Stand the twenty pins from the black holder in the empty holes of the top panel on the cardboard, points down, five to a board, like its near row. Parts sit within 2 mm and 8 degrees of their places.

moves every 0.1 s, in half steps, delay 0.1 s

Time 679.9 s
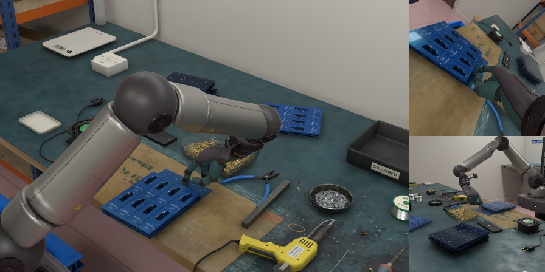C531 R498700519498600497418500557000t533578594i529610621m505540564r490537559l478537554e473606451

hold
hold
R502498499
R504498499
R507500497
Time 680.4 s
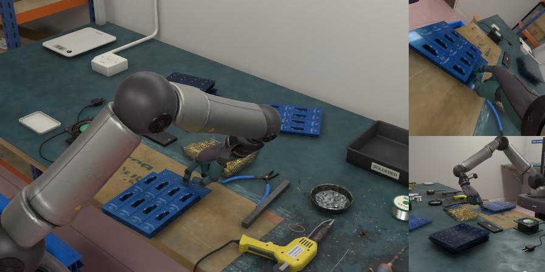C531 R499700519498600497418500557000t533578594i529609621m505540564r490537559l478537554e473606451

R507500497i500501500
R508500499
R508498499
R508498499
R507498497
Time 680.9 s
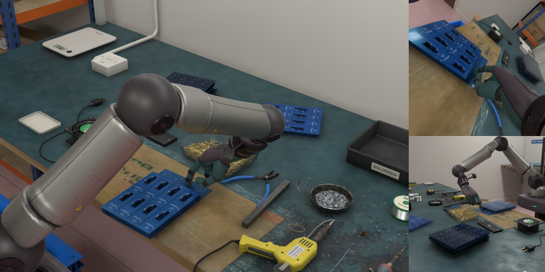C531 R501700519498600497418500557000t533578594i529610621m505540564r490537559l478537554e474607451

R506500498i500499500
hold
hold
hold
hold
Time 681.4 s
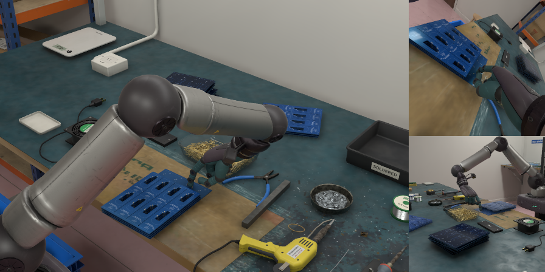C531 R502700518498600497418500557000t533578594i529610621m505540564r490537559l478537554e474607451

hold
Ri500499501
hold
hold
hold
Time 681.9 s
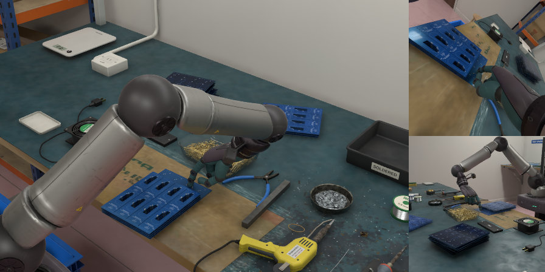C531 R502700519498600497418500557000t533578594i529610622m505540564r490537559l478537554e474607451

hold
hold
hold
R502500499
R506500498
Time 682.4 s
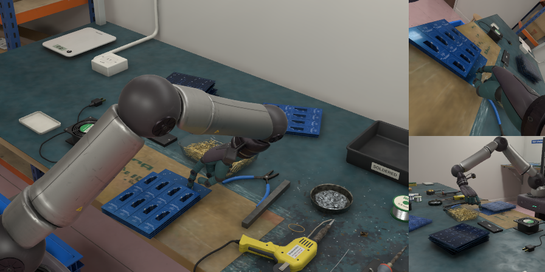C531 R502700519498600497418500557000t533578594i529610622m505540564r490537559l478537554e474608451

R507498497i500500499
R507498497
hold
hold
R497498499i500500501
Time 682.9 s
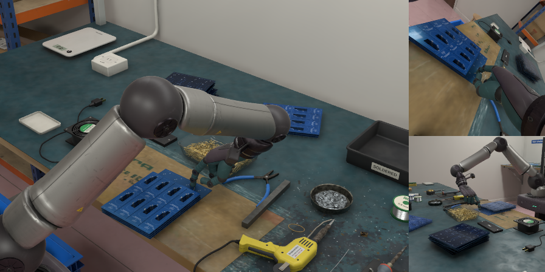C531 R503700518498600497418500557000t533578594i529610621m505540564r490537559l478537554e475608451

R496492500
R487474505
R481458507
R481462507
hold
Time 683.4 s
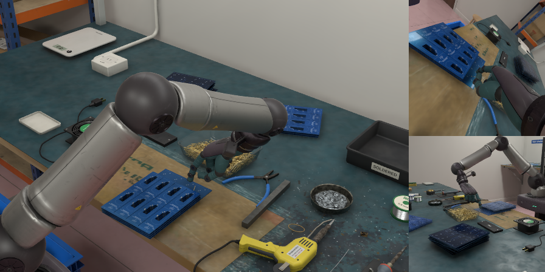C531 R501695519498600497418500557000t533578594i529610622m505540564r490537559l478537554e472605451

hold
R499498498
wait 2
Rt500499502i499500500
Rt499485516i496499501m500500501
Rt493456530i491498501m500501505r500501501l500501501
Rt487430528i491497502m501501506r500501503l501501503
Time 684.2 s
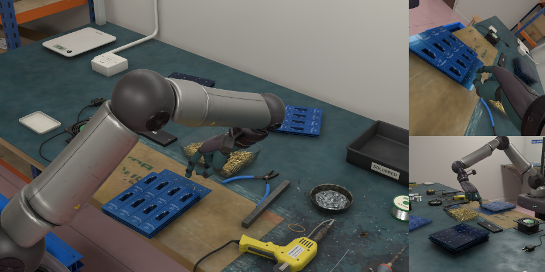C531 R500694519498600497418500557000t533570604i526609622m505540565r490537559l478537554e472605450

Rt486433514i492497501m501502508r500502506l501501504
Rt488451500i494497501m500503506r500502506l501500502
Rt493474495l500500501
Rt497488497l500501501
hold
